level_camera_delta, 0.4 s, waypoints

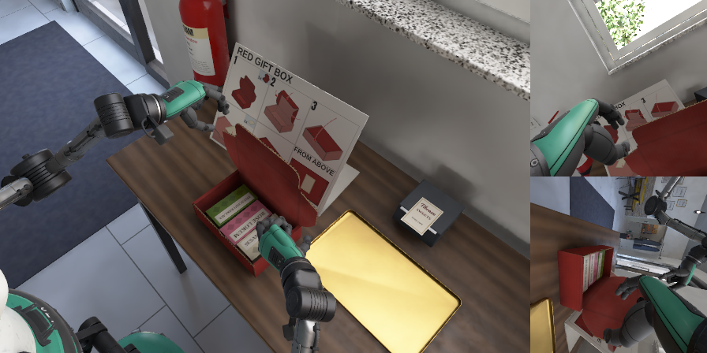R 28 759 384, 37 53 76, -90 -1 44, 63, tips 15 8 125, 24 86 125, 6 86 126, -10 40 66, -21 39 59. L -124 614 585, 44 87 22, -55 45 -70, 30, tips 15 -25 124, 24 -69 125, 6 -70 126, -10 -40 66, -22 -39 59. Base. Camera 925, -3 82 57, 100 3 0

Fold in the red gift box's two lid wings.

R508497494504499497499t500499500i500500500m500500500r500500500l500500500 L553494480512505512501t499500500i500500501m500500500r500500500l501500500 B500500500
